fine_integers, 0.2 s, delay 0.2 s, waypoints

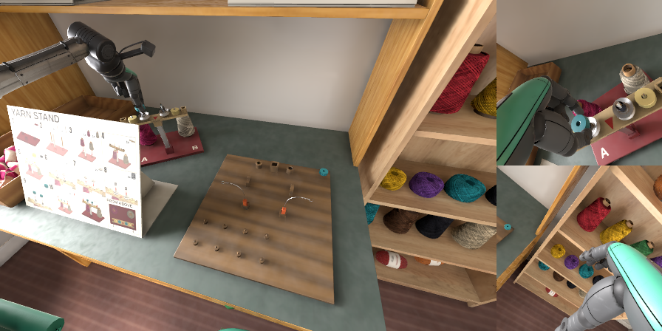R 352 -371 435, 0 0 -100, 100 0 0, 96, tips 15 -12 123, 21 106 124, 4 106 125, -13 107 122, -28 104 102. L 618 477 218, 1 -1 -100, -85 -52 0, 11, tips 16 -30 124, 15 -67 125, 7 -45 70, -10 -42 63, -22 -41 56. Base. Head 12 39. Camera 126 18 508, 70 17 -70, 21 -98 -2
35237,-37089,43546,-22204,-22164,-43,9600,1493,-1209,12304,2111,10569,12422,396,10635,12531,-1254,10673,12161,-2814,10438,10221,61830,47677,21766,27402,-15295,212,1053,1557,-3042,12408,1546,-6687,12520,657,-4503,6989,-972,-4177,6252,-2162,-4108,5553,0,0,0,2141,6754

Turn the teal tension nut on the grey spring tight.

35203,-36991,43461,-22225,-22201,15,9600,1492,-1200,12307,2112,10562,12425,393,10631,12533,-1256,10666,12164,-2815,10434,10224,61759,47642,21707,27402,-15292,211,0,1084,-4408,12113,2008,-5251,12105,654,-4503,7001,-975,-4179,6270,-2106,-4116,5465,1,-14,0,2167,6750
